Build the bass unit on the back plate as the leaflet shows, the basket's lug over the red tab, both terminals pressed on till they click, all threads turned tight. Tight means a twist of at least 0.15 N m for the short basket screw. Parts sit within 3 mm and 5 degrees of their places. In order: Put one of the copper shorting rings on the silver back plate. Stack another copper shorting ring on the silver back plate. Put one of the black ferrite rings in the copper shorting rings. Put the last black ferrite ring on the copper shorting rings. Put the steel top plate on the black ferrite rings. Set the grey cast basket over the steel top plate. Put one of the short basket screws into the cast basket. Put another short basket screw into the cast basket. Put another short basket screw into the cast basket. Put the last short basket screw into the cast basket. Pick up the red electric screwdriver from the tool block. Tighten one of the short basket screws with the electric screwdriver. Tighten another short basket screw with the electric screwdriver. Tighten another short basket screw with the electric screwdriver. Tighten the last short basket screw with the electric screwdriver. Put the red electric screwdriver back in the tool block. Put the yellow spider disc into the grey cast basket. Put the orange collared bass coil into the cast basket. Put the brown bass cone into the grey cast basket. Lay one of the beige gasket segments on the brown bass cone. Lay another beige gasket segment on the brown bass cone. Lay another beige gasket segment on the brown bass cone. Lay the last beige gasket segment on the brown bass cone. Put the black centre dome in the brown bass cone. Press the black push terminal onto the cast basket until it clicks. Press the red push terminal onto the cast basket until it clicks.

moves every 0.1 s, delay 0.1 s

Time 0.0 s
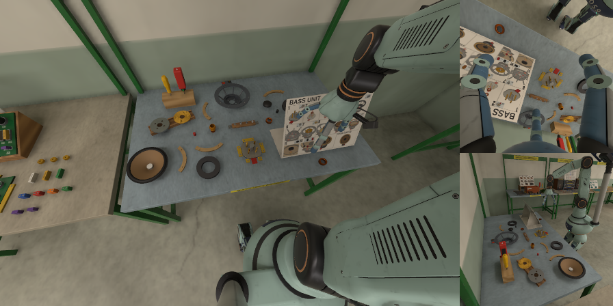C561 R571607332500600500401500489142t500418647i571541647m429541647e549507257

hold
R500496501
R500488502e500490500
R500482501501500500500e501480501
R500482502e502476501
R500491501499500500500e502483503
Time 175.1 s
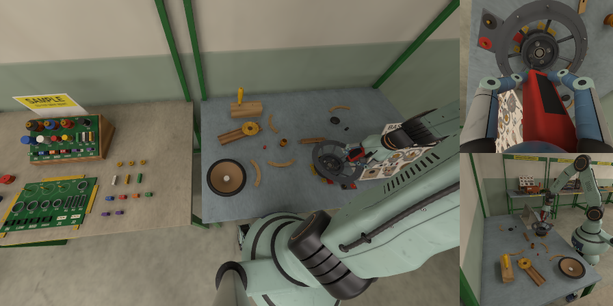C561 R628644328502598519493482598040t500476645i524515646m473516645e580518281

Rt498511496
Rt498511496
Rt498511496
Rt498511496
Rt498511496
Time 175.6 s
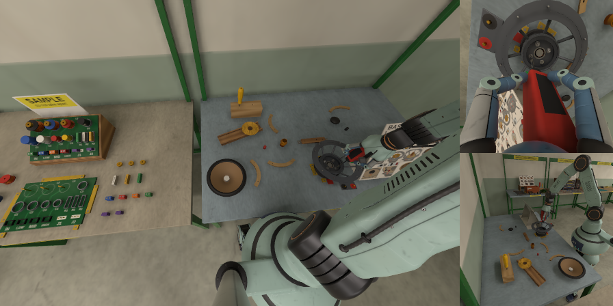C561 R627644327502598519493482598040t500476645i525515646m473517645e580518281

Rt498511496
Rt498511496
Rt498511496
Rt498511496
Rt498511496
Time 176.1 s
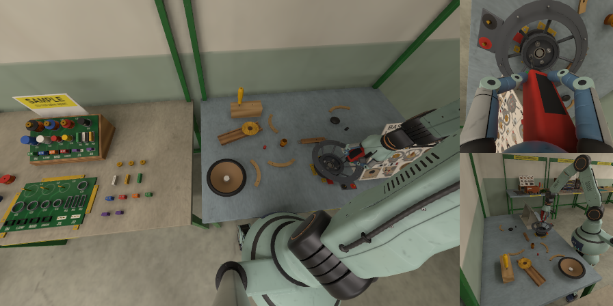C561 R627645327502598518493482598040t500476645i525515646m473517645e580518281

Rt498511495
Rt498511495m535486480
R500503501500501500500t498511495i466493483
Rt498511496
R501502500t498511496
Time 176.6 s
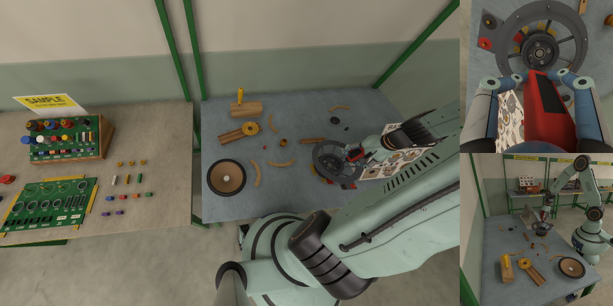C561 R627645328502598518493482598040t500476645i525514646m474518645e581518281

Rt498511496
Rt498511495m535484479
R500499500500500500500t498511496m535482478
Rt499511496i464495483m535480477
Rt499511496m534478477
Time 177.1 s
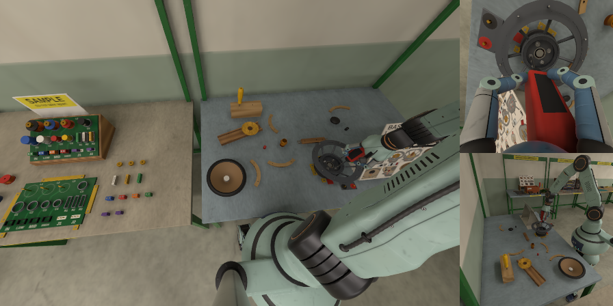C561 R628645327501598518492482598041t500476645i528511646m478521645e581518281

Rt499512495i463498483
Rt499512495m531478479
hold
Rt499512495m530480481
Rt499513495
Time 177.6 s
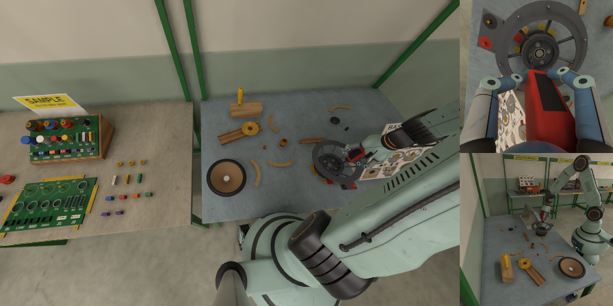C561 R627645327501598518492482598040t500476645i528513646m477519645e581518281

hold
R501500500500498500500t499513495m531480480
R501499500500494500500
R501499500501491500500
R501499500501490500500
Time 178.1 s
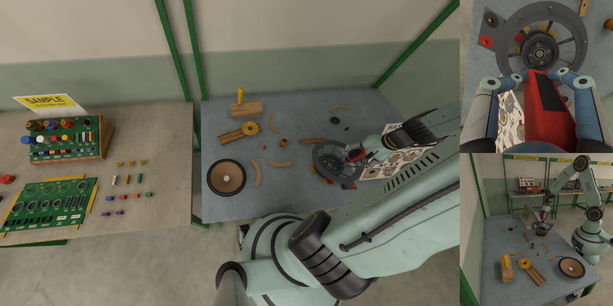C561 R628645327500598518486482597040t500476646i526514645m475517645e581518281

R501499500500490500500
R500499500500490500500t499514494i467494484m533484480
R500498500500492500500
hold
R500497500t499513494m535485480
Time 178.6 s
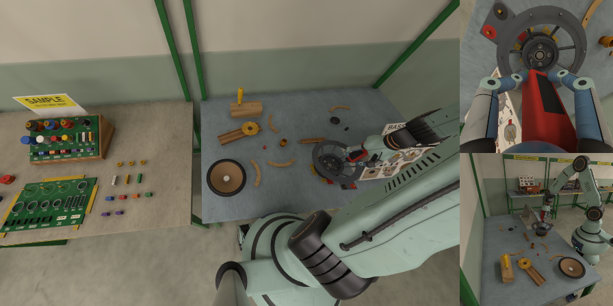C561 R628644327497598518470482594040t500476646i524516645m472514645e582519281

R500496500501500500500t499513494i469492484
R500495500t499513494m535486480
R500495499t499513494
R500496500t499513494
Rt499513495
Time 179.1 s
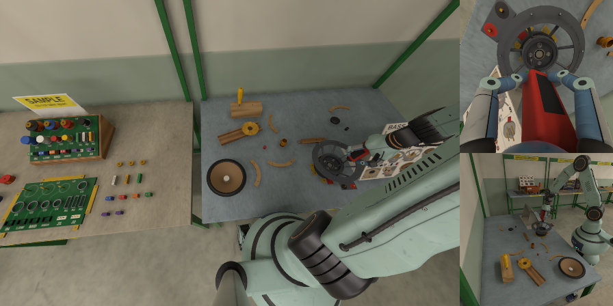C561 R628642327497598518470482593040t500476645i524516645m472515645e581518280

Rt499513495
Rt499513495m536486480
Rt499513495
R499497500500501500500t498513495
R499494502500502500500t498512495
R499492509500506499500t498512495m536487480
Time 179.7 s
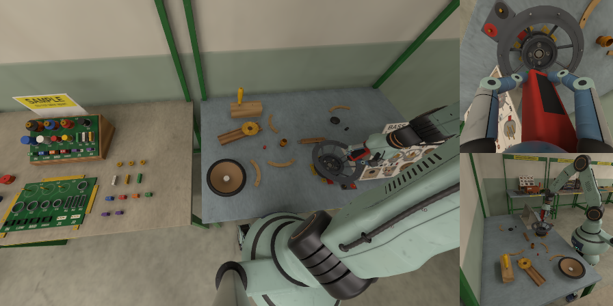C561 R628641328497598518471482594040t500476646i524516645m472515645e580518280

R498492518500511499500t498512495
R497495522500512499500t498512495
R497500520500511500500t498512495
R498503514500508500500t498512495
R500504507501504500500t498512495
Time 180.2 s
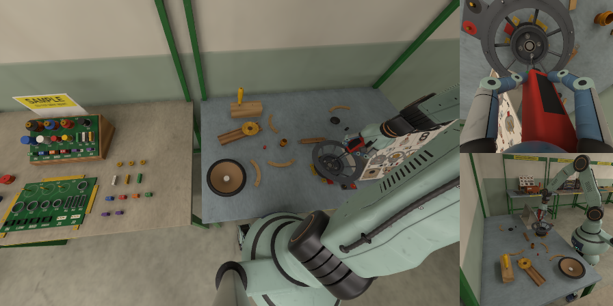C561 R626640337502598518489482598040t500476646i524516645m472515645e579519284

R500503503501502500500t498512495
Rt498512495
Rt498512495m536487480
Rt498512495
Rt498512495i469491484
R500500499t498512495
R500502498499500500500t498512495m536488480
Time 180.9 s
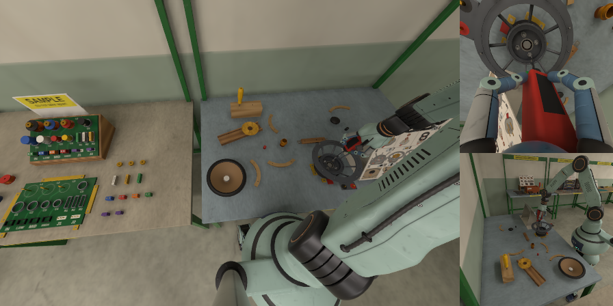C561 R626641338502598519491482598040t500476646i524516645m473515645e579519285

R500503498498500500500t498512495
R500503499t498512495
R500503499t498512495
R500503499t498512495
R500503500t498512495
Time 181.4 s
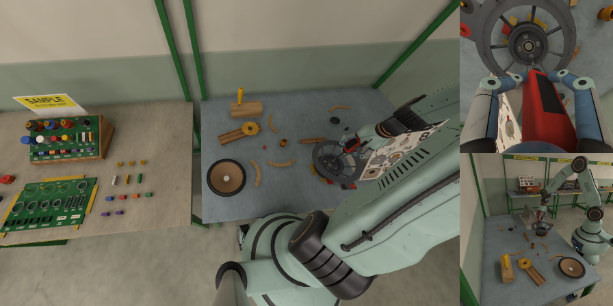C561 R627643337502599517491483598040t500476645i524515645m473516645e580520285

R500505500t498512495
R500499500t498512495
Rt498512495
Rt498512495m536487480
Rt498512495
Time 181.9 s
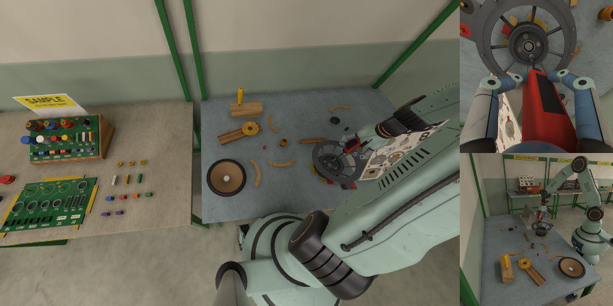C561 R627643337502599517491483598040t500476645i524515645m473516645e580520285

Rt498512495
Rt498512495
Rt498512495
R500501500t498512495
R500502500t498512495m536488480
R500503500t498512495
Rt498512495
R500504500t498512495
Rt498512495
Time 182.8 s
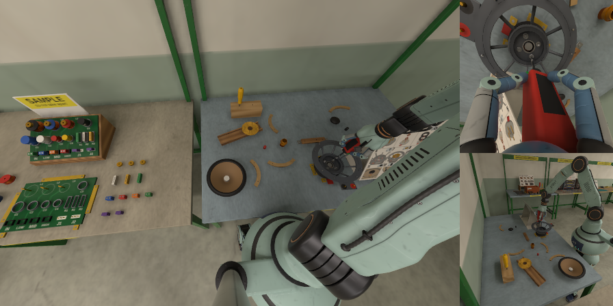C561 R627644338502599517491483598040t500476645i524515645m473516645e581520286

Rt498511495
Rt498511495
Rt498511495
Rt498511495
R500503500500501500500t498511495
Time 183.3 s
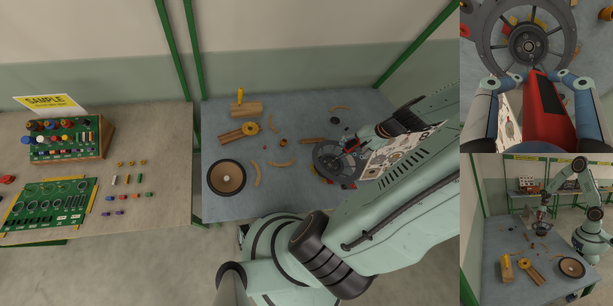C561 R627644338502599517491483598040t500476645i524515645m473517645e581520286

Rt498511495
R500504500t498511495
Rt498511495
Rt498511495
Rt498511495
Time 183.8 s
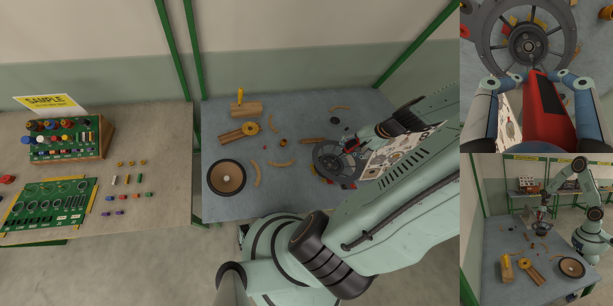C561 R627644338502598517492483598040t500476645i524515645m473517645e581520286

Rt498511495
Rt498511495
Rt498511495
R500504500t498511495
Rt498511495
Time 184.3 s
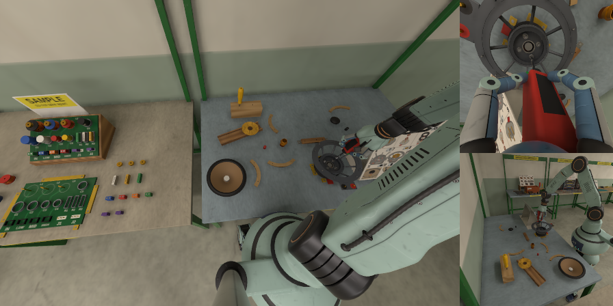C561 R627644338502598517492483598040t500476645i525515645m473516645e581520286

Rt498511496
Rt498511496
Rt498511495
Rt498511495
Rt498511495
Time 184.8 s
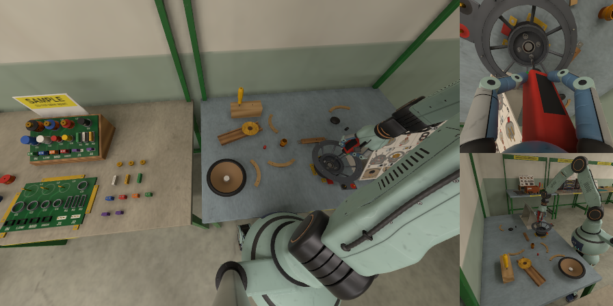C561 R627644338502598517492483598040t500476645i525515645m473517645e581520286

R500504500500501500500t498511495
Rt498511495
Rt498511495
Rt498511496
Rt498511496
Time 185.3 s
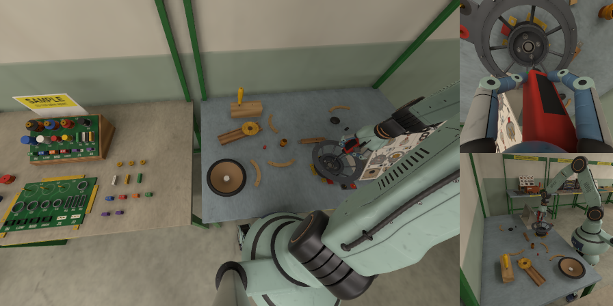C561 R627644338503598518492483598040t500476645i525515645m473517645e581520286

Rt498511496
Rt498511495
Rt498511495
Rt498511495
Rt498511495
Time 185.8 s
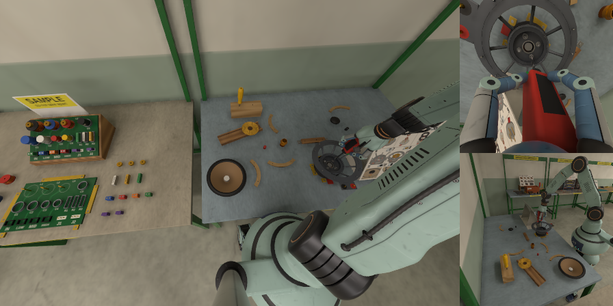C561 R627644338503598517492483598040t500476645i525515645m473517645e581520286

Rt498511495
Rt498511495
Rt498511496m536488480
Rt498511496
Rt498511496
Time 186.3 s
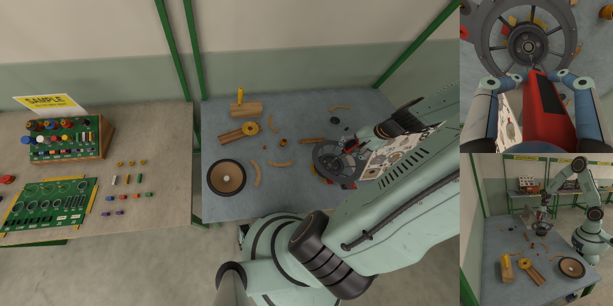C561 R627645338502598517492483598040t500476645i525515645m473517645e581520286

Rt498511495
Rt498511495
Rt498511495
Rt498511495
Rt498511495
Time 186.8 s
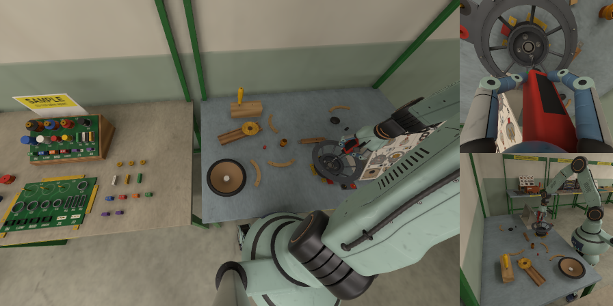C561 R627645337502598517492483598040t500476645i525515645m473517645e581520286

R500503500t498511495
Rt498511495
R500502500t498511496
Rt498511496
Rt498511496
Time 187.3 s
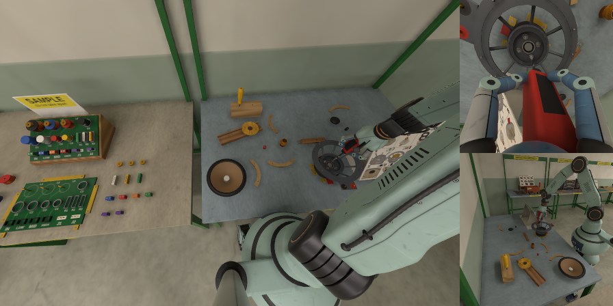C561 R627645337502598517492483598040t500476645i525515645m473517645e581520286

Rt498511495
Rt498511495
R500502500500501500500t498511495
Rt498511495
R500503500t498511495
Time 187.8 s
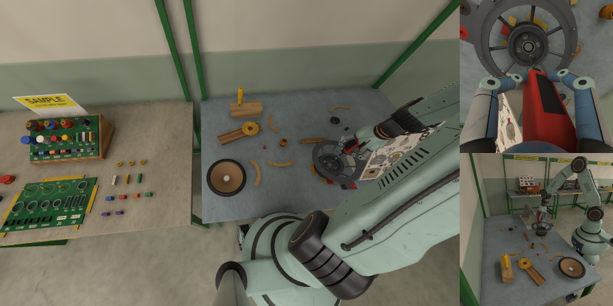C561 R627645337503598517493483598040t500476645i525515645m473517645e581520286

Rt498511495
R500502500t498511495m535486480
Rt498511496i466494484
R500499500500500500500t498511496m535482478
Rt498511496m535480478
